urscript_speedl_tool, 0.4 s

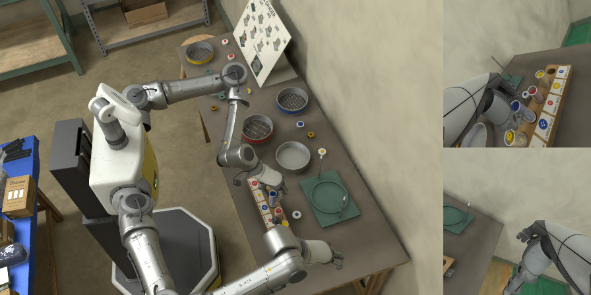R 146 1294 486, 0 100 0, 99 0 10, 104, tips 9 -10 133, 25 112 135, 7 113 135, -11 113 131. L 40 1486 820, 2 100 0, -95 2 30, 20, tips 16 -33 134, 26 -69 135, 7 -70 135, -11 -46 60. Base. Camera 1597, -8 81 58, 99 10 0

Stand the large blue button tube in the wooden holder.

speedl(in_tool([0.000, 0.000, 0.000, 0.00, 0.00, 0.00]), a=5) # right
rq_move(0) # right
set_thumb([0.000, 0.000, 0.000]) # right
set_index([0.000, 0.000, 0.000]) # right
set_middle([0.000, 0.000, 0.000]) # right
set_ring([0.000, 0.000, 0.000]) # right
speedl(in_tool([0.000, 0.001, 0.063, 0.00, 0.00, 0.00]), a=5) # left
rq_move(243) # left
set_thumb([0.000, 0.000, 0.000]) # left
set_index([0.000, 0.000, 0.000]) # left
set_middle([0.000, 0.000, 0.000]) # left
set_ring([0.000, 0.000, 0.000]) # left
set_base([0.000, 0.000, 0.000])
